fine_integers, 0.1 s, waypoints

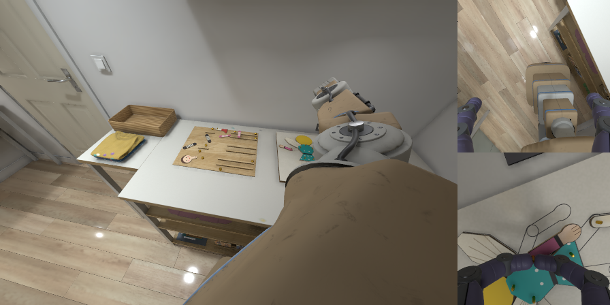R 74 -787 52, -14 -2 -99, -13 99 0, 0, tips 0 -9 129, 0 7 130. L 379 140 412, 0 0 -100, 0 -100 0, 126, tips 0 75 146, 0 -74 147. Base. Head -50 45. Camera 66 -70 585, 45 -54 -71, -77 -64 0
7369,-78667,5179,1927,-29956,199,0,0,-886,12932,0,735,13015,37919,13981,41161,-31373,8,-34,12610,0,7456,14602,0,-7403,14656,0,0,0,-8741,7853

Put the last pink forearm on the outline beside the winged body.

7957,-78436,5379,2071,-29905,202,0,0,-184,12525,0,-464,12215,38661,14341,40961,-31412,1,5,12610,0,7455,14602,0,-7403,14656,-1359,-363,-333,-8709,7849
